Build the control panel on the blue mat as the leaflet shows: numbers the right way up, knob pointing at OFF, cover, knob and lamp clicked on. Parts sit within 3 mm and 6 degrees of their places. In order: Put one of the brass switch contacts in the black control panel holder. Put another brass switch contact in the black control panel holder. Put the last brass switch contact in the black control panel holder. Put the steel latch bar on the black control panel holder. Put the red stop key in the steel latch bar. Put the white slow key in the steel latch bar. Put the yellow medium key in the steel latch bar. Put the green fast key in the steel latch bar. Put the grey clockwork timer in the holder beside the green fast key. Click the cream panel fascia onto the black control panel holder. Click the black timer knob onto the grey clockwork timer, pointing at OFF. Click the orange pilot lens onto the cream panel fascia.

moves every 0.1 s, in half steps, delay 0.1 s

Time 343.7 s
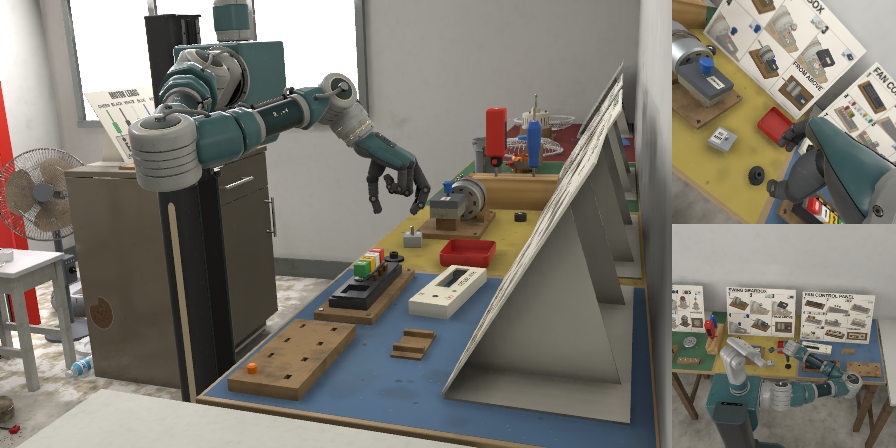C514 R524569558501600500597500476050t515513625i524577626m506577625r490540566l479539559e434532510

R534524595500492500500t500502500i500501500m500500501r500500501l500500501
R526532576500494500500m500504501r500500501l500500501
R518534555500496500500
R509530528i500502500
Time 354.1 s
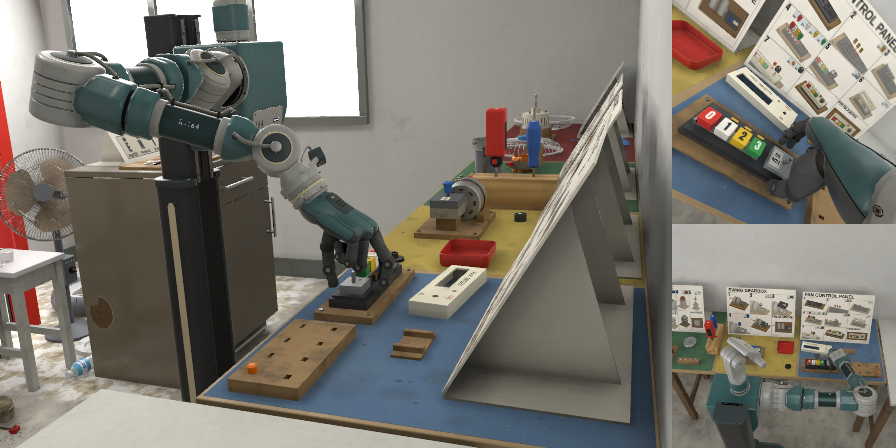C514 R501582498500600500593500463062t514510625i524585626m506588625r490542560l479539555e400507514

Rr500499505l500500502
R499494502m500498500r500500502
R499480502r500500502
R501462503l500500502
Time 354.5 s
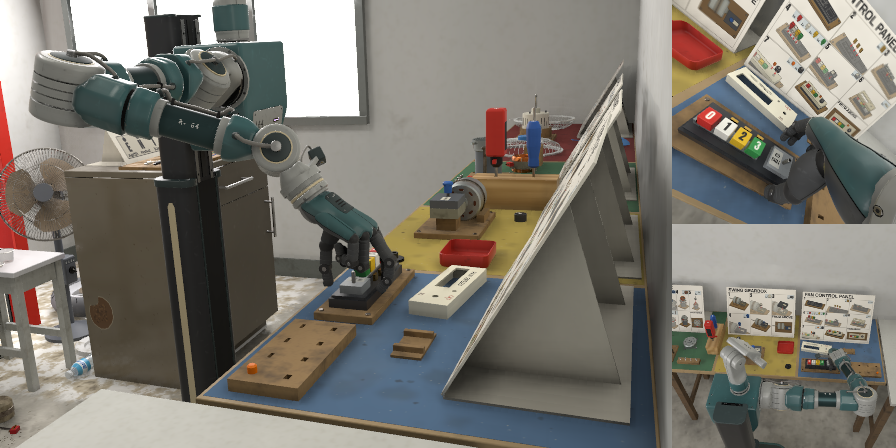C514 R501582498500600500593500463071t515504625i524590626m506590625r490541565l478539557e400507514

R503452507
R513452510500502500500
R536460517500506500500l501500501
R566472523498510499500l501500501
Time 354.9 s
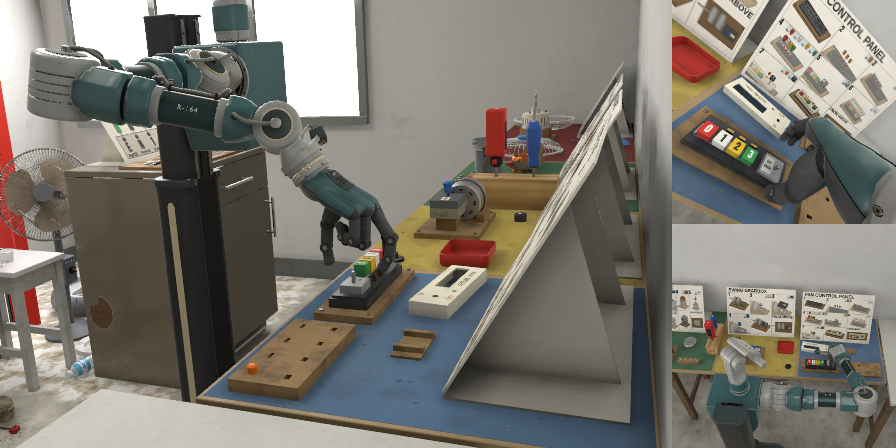C514 R502573499500600500592500462071t515504625i524590626m506590625r490541566l478539559e399506514

R591490527497512501500
R607504524499512502500e600582476
R611520520500510500500
R604528513498510499500
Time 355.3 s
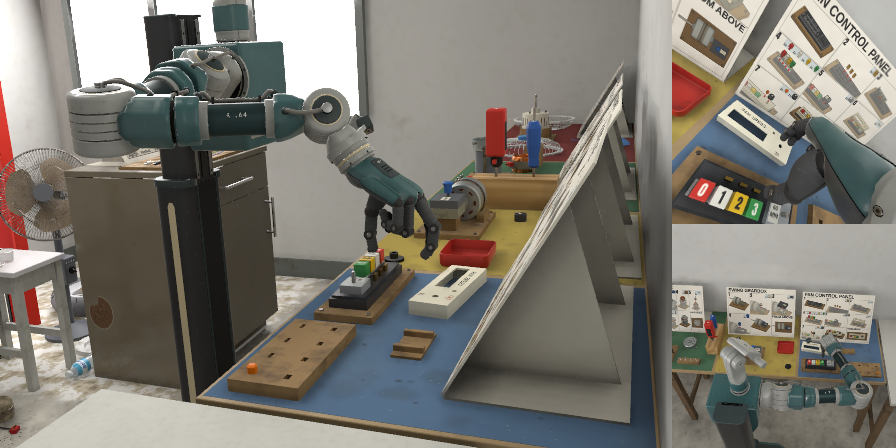C514 R521572503499600501589501454071t515504625i524590626m506590625r490541566l479539559e414519510

R579540508
R554540504498504499500
R524536503
R508528502
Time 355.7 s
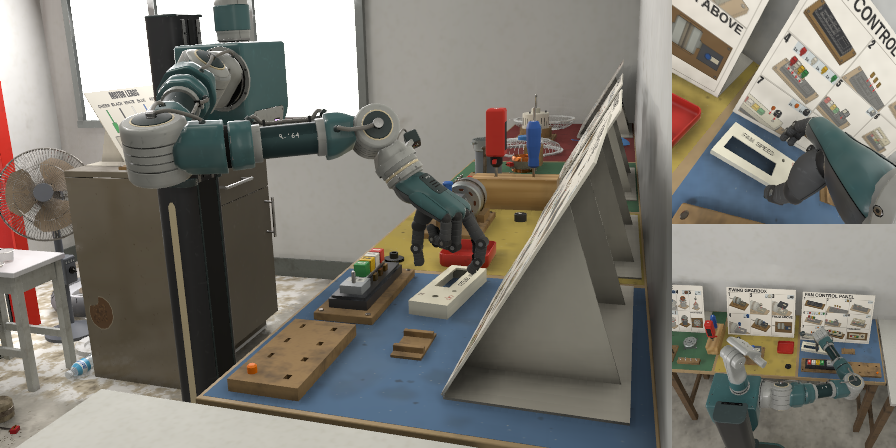C514 R536580504500600500587501451071t515504625i524590626m506590625r490541566l479539559e431530510

R499518502
R501508503
hold
hold
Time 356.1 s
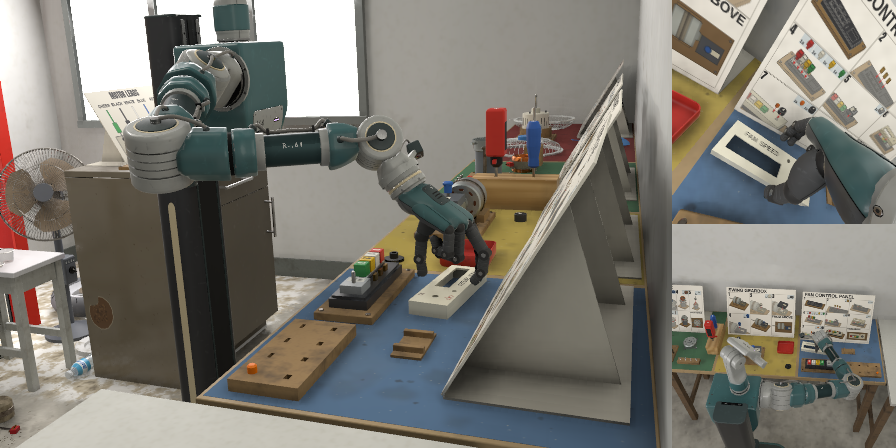C514 R536583504500600500587500451071t515504625i524590626m506590625r490541566l479539559e432532510

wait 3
R498500503
R498504503
R498508503
R499510502
R498508503
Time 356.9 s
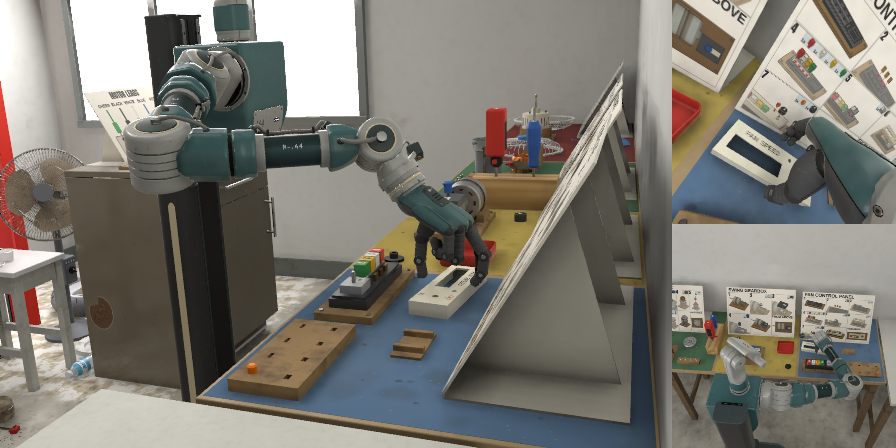C514 R536584504500600500587500451071t515504625i524590626m506590625r490541566l479539559e432533510

R498508503
R500508504
R501510503500502500500
R501510503
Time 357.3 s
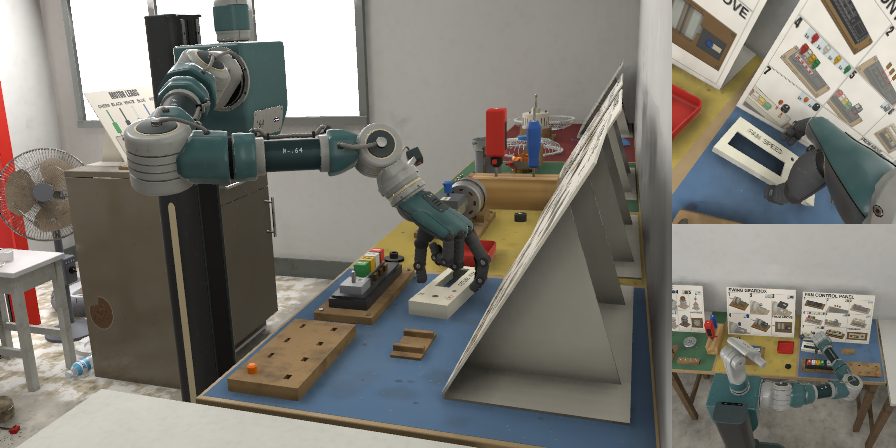C514 R536586504500600500587500451071t515504625i524590626m506590625r490541566l479539559e432533510

R499510502
R499508502
R499508502
R498508503
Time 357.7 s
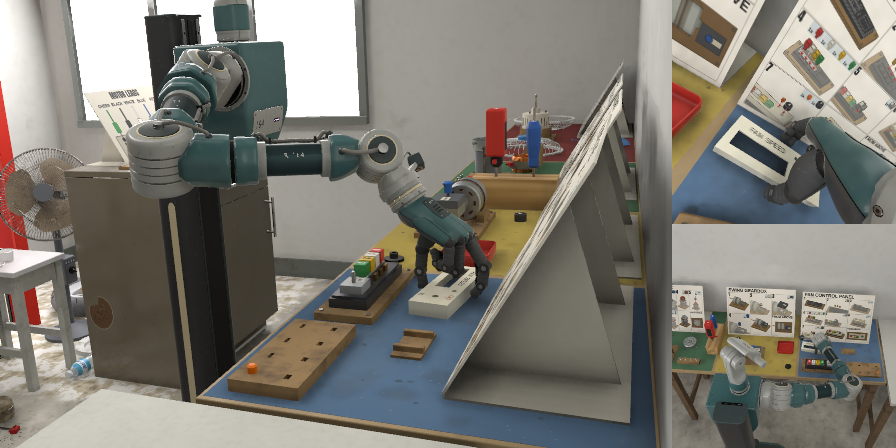C514 R536588504500600500587500450071t515504625i524590626m506590625r490541566l479539559e433534511

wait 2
R499498502
hold
Rm500499500
Rt500504500i500496500m500495500
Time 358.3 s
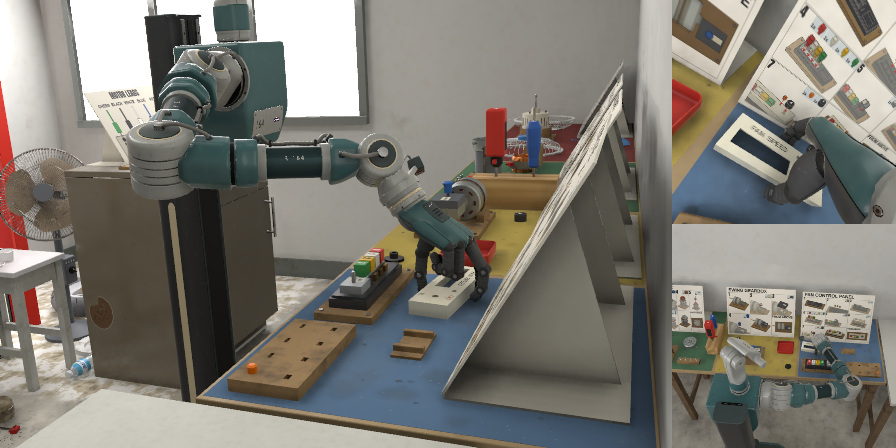C514 R536590504500600500586500450071t515504625i524590626m506590625r490541566l479539559e433535511

hold
Rm500495500
Rt499503500i500496500m500495500
Rt499503500i500496500m500495500
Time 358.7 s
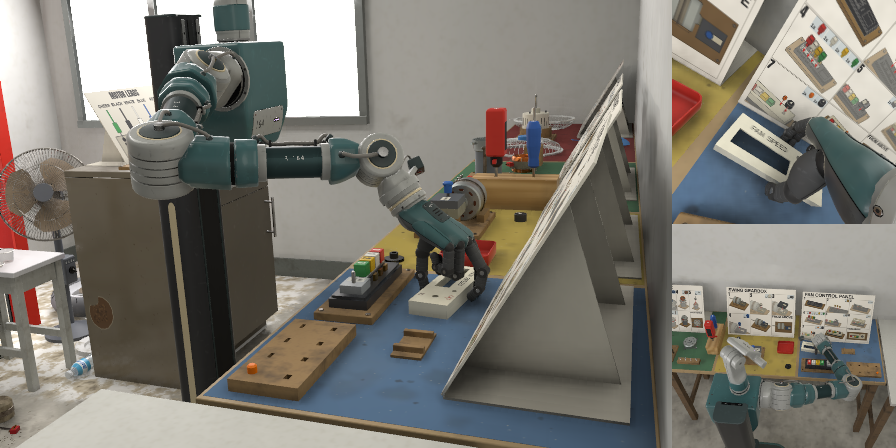C514 R536590504500600500586500450063t516508625i524586626m506585625r490541566l479539559e433535511

Rt500503500i500496500m500495500
Rt500504500i500495500m500495500
Rt500499500m500501500
Ri500499500m500501500
Rt500508499i500497499m500496499r500500499
Rt501521498i499492499m500490498r500500497l500500498
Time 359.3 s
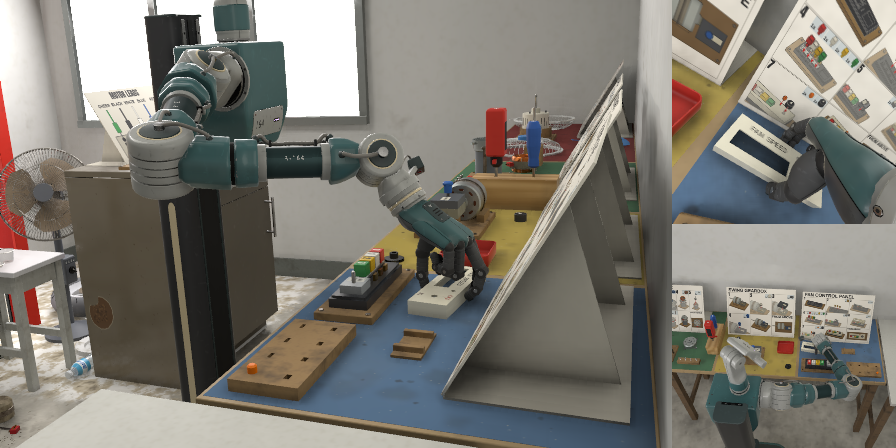C514 R536590504500600500586500450057t515509625i524581626m506581625r490541566l479539559e433535511

Rt502531495i499486498m500485497
Rt502529495r500500497l501500497
Rt502530494i499484498m499484496r500500497
Rr500500497l501501498
Rr500500497l500500498
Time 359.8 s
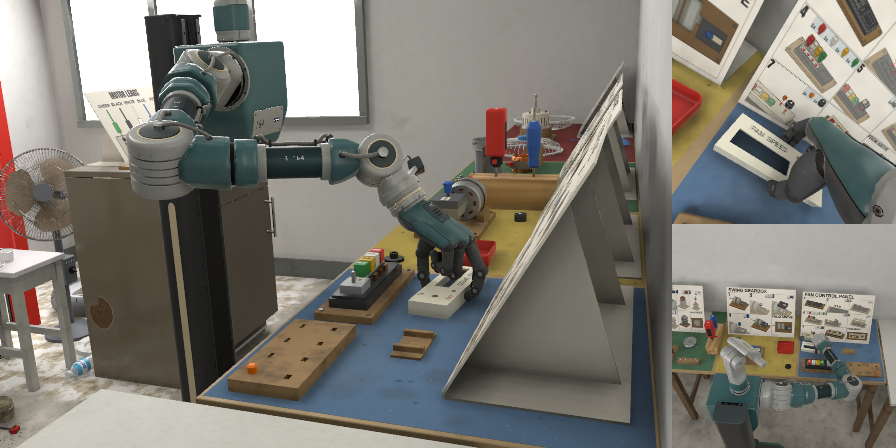C514 R536590504500600500586500450054t515512624i524580625m506580625r490540562l479539556e433535511

hold
R499494502m500484496r500500497l500500498
R499478502
R499456502
R496426502r500501498l500501498
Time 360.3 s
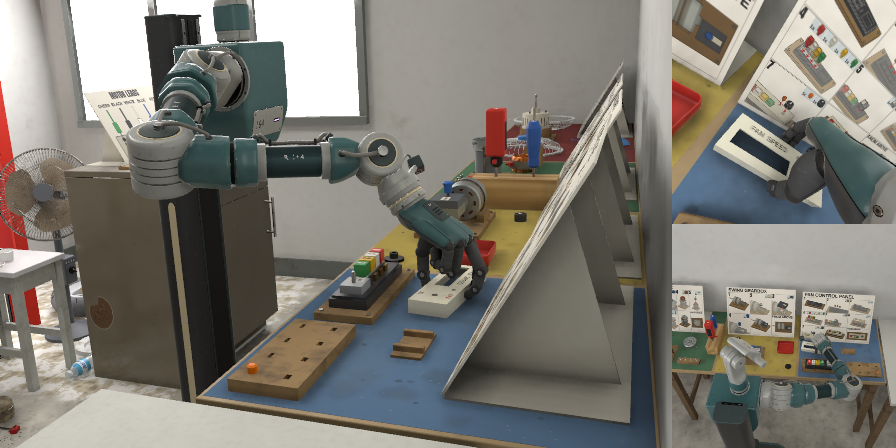C514 R536588504500600500587500450054t515512625i524580625m506580625r490540559l479540553e432534511

R493404503
R488388504498498499500
R481384505500496500500r499501499l500501499e491460492
R471384506499494502500e484456492
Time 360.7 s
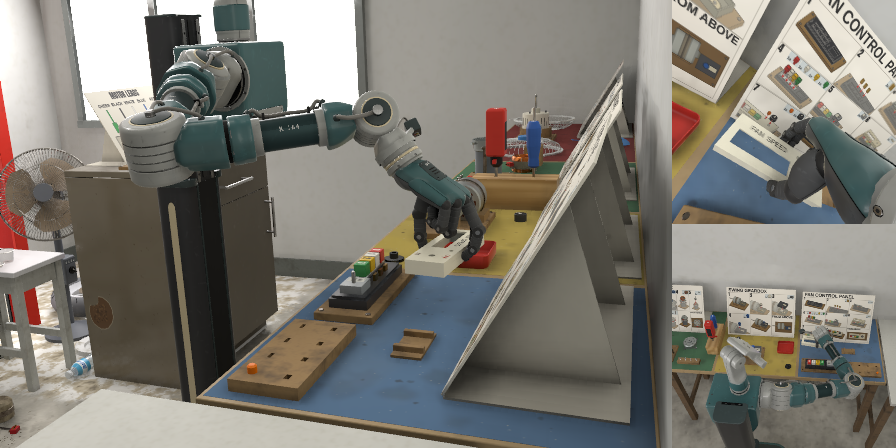C514 R535571504500600500587500450054t515512625i524580625m507580625r490541557l478541552e431529509

R460390509499494502500
R443406513500494500500r500502499
R431432514500492500500
R424468515499492502500
